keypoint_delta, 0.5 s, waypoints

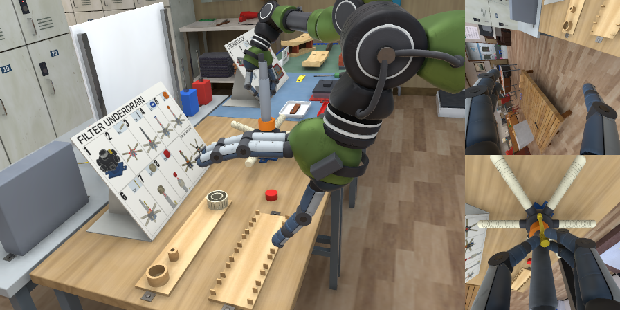R 58 403 1180, 8 99 -14, 97 -4 25, 7, tips 0 -12 144, 12 11 146, -12 13 146. L -8 274 418, -81 56 17, 55 83 -12, 126, tips 0 75 145, 12 -74 147, -12 -74 147. Base. Camera 590, -4 45 89, 100 10 0

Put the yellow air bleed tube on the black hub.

R496500499504500501495500499t500501500i500499500m500500500 L500500500500500500500500500i500500500m500500500 B500500500
